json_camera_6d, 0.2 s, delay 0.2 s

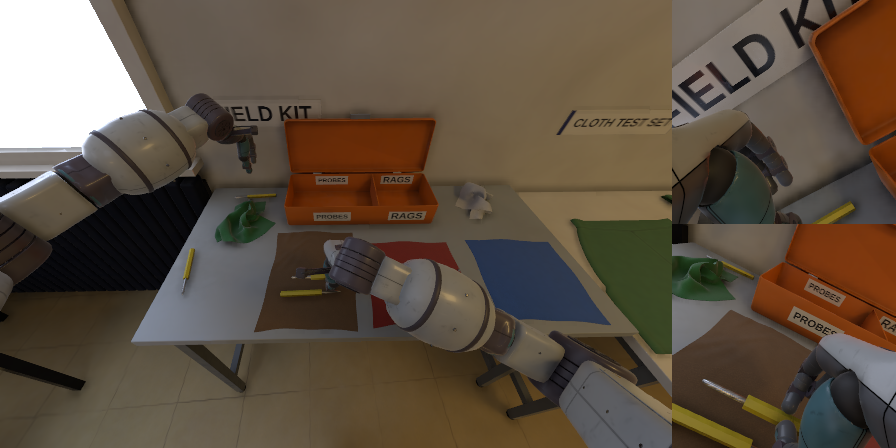R -17 146 670, -15 70 70, -2 -71 71, 1, tips 24 42 132, 27 71 135, 9 55 81. L -300 -211 839, -1 64 77, 9 77 -63, 32, tips 22 -32 153, 29 -84 155, 6 -84 154. Base. Head 0 45. Camera 1448, 0 -71 -71
{"right": {"position": [-0.017, 0.146, 0.670], "rotation": [-0.989, -0.090, -0.116, -0.018, -0.707, 0.707], "gripper": 0.001, "thumb": [0.024, 0.042, 0.132], "index": [0.027, 0.071, 0.135], "middle": [0.009, 0.055, 0.081]}, "left": {"position": [-0.300, -0.211, 0.839], "rotation": [0.996, -0.062, 0.059, 0.085, 0.770, -0.633], "gripper": 0.032, "thumb": [0.022, -0.032, 0.153], "index": [0.029, -0.084, 0.155], "middle": [0.006, -0.084, 0.154]}, "base": [0.000, 0.000, 0.000], "head": [0.001, 0.786]}

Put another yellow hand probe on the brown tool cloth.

{"right": {"position": [-0.049, 0.165, 0.681], "rotation": [-0.989, -0.089, -0.115, -0.018, -0.707, 0.707], "gripper": 0.000, "thumb": [0.025, 0.044, 0.131], "index": [0.027, 0.069, 0.134], "middle": [0.009, 0.055, 0.081]}, "left": {"position": [-0.300, -0.211, 0.839], "rotation": [0.996, -0.062, 0.059, 0.085, 0.770, -0.633], "gripper": 0.032, "thumb": [0.022, -0.032, 0.153], "index": [0.029, -0.084, 0.155], "middle": [0.006, -0.084, 0.155]}, "base": [0.000, 0.000, 0.000], "head": [0.001, 0.786]}
